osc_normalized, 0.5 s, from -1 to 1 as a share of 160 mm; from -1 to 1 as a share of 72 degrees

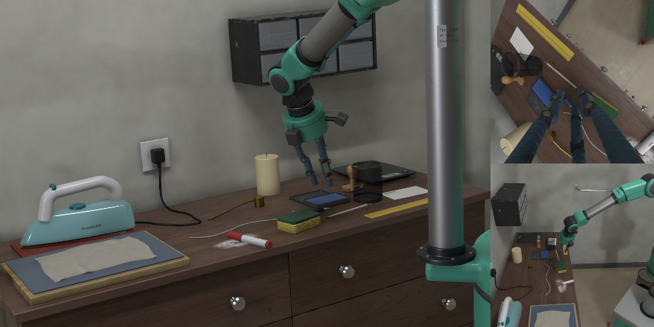R 678 534 118, 36 -15 -92, -74 -65 -18, 34. Camera -1256 156 631, 93 28 -23, 27 -96 -7

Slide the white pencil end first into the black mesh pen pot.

[0.245, -0.089, -0.280, 0.016, 0.007, -0.209, 0.47]
